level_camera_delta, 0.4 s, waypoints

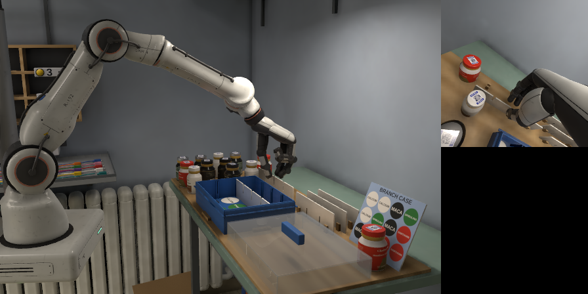R 172 365 1318, 0 100 0, 95 0 32, 16, tips 21 48 177, 34 84 179, 9 85 178, -14 57 93, -30 55 85. Base. Camera 446, 0 21 98, 100 1 0

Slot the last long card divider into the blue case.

R499517500501501500500t500500500r500501499l500500500 B500500500
